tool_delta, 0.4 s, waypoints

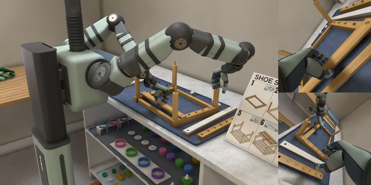R 321 435 1096, -3 100 -1, -42 0 91, 42, tips 13 12 104, 18 66 106, 4 67 105, -10 67 102. L 100 583 1294, 3 100 -4, -87 1 -50, 29, tips 13 -17 104, 18 -59 105, 3 -59 105, -11 -59 102. Base. Camera 634, -1 38 93, 100 2 0

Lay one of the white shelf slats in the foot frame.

R491550566500502475501t500500500i500500500m500500500r500500500 L491500485500500503501t500500500i500500500m500498500r500499500 B500500500
